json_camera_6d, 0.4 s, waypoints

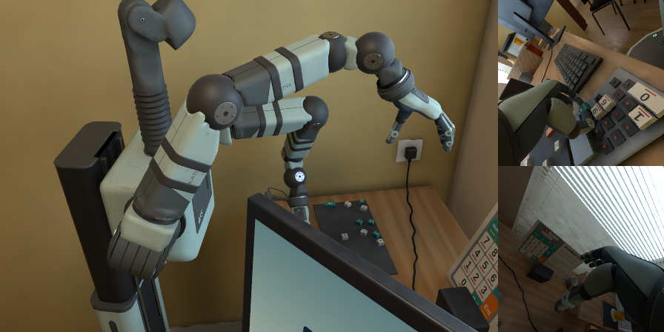R 318 -49 935, 5 83 56, 99 4 -16, 81, tips 13 -10 103, 18 89 104, 3 90 105, -11 90 102. L 148 234 1501, 6 83 56, -11 -55 83, 7, tips 15 -25 91, 15 -51 92, 6 -38 53, -9 -36 47. Base. Camera 1065, -6 -83 -56
{"right": {"position": [0.318, -0.049, 0.935], "rotation": [0.158, -0.560, 0.814, 0.986, 0.045, -0.160], "gripper": 0.081, "thumb": [0.013, -0.010, 0.103], "index": [0.018, 0.089, 0.104], "middle": [0.003, 0.090, 0.105], "ring": [-0.011, 0.090, 0.102]}, "left": {"position": [0.148, 0.234, 1.501], "rotation": [-0.992, 0.113, -0.053, -0.107, -0.550, 0.828], "gripper": 0.007, "thumb": [0.015, -0.025, 0.091], "index": [0.015, -0.051, 0.092], "middle": [0.006, -0.038, 0.053], "ring": [-0.009, -0.036, 0.047]}, "base": [0.000, 0.000, 0.000]}

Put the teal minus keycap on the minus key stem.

{"right": {"position": [0.318, -0.049, 0.935], "rotation": [0.158, -0.559, 0.814, 0.986, 0.045, -0.160], "gripper": 0.081, "thumb": [0.013, -0.010, 0.103], "index": [0.018, 0.089, 0.104], "middle": [0.003, 0.090, 0.105], "ring": [-0.011, 0.090, 0.102]}, "left": {"position": [0.148, 0.233, 1.499], "rotation": [-0.992, 0.114, -0.053, -0.107, -0.550, 0.828], "gripper": 0.010, "thumb": [0.015, -0.022, 0.091], "index": [0.015, -0.053, 0.092], "middle": [0.006, -0.038, 0.053], "ring": [-0.009, -0.036, 0.047]}, "base": [0.000, 0.000, 0.000]}
